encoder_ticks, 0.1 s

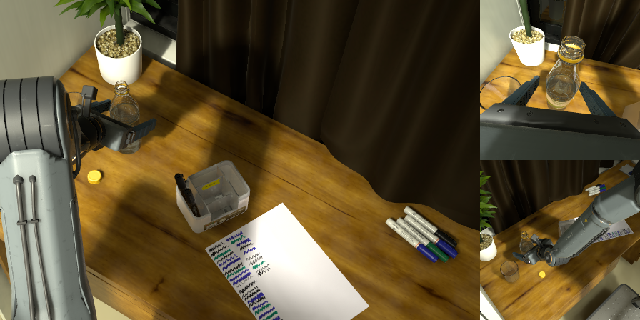R joints -40 36 117 -125 34 -27, 666 343 90, 79 7 -60, 9 -100 0, 105. Torso joints 568. Camera -92 -305 1362, 51 24 -82, 51 -86 6
1595,2461,3382,627,2431,1737,105,568

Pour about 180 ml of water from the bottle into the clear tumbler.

1595,2460,3384,624,2432,1740,105,568
